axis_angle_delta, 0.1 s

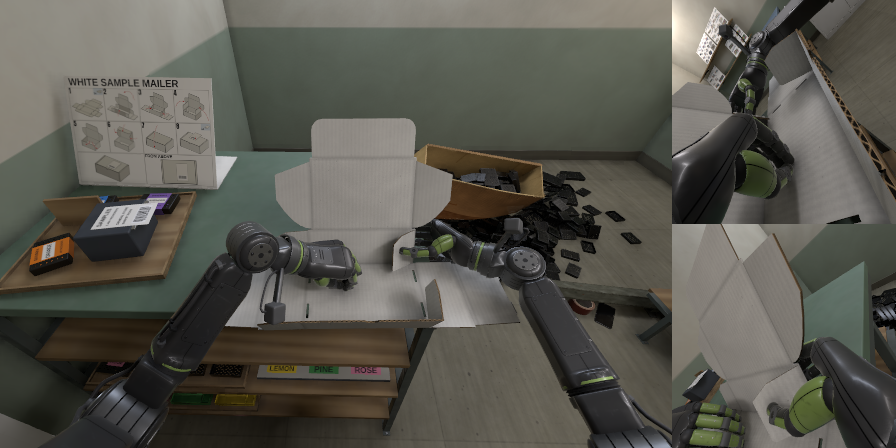R 546 -130 911, -10 98 -18, 99 10 1, 37, tips 16 24 123, 21 78 125, 4 74 124, -13 74 122, -28 76 109. L 464 -2 866, 26 -17 -95, -15 97 -21, 0, tips 14 -44 122, 20 -55 124, 4 -57 125, -12 -59 122, -28 -61 109. Base. Head 1 42. Camera 102 1 1359, 74 2 -67, 2 -100 0

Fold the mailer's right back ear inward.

right position: -0.1 0.4 0.0; rotation: 0.56 -0.27 -0.79 0.9; gripper: 0.0; thumb: 0.2 2.7 -0.9; index: -0.1 -2.0 -0.4; middle: 0.0 -0.7 -0.2; ring: 0.0 -0.1 0.0; little: 0.0 -0.1 0.0
left position: -0.2 0.2 -1.8; rotation: 0.81 0.58 -0.06 1.7; gripper: 0.4; thumb: 0.2 0.6 0.2; index: 0.1 -0.2 0.1; middle: 0.0 -0.1 0.0; ring: 0.0 0.0 0.0; little: 0.0 0.0 0.0
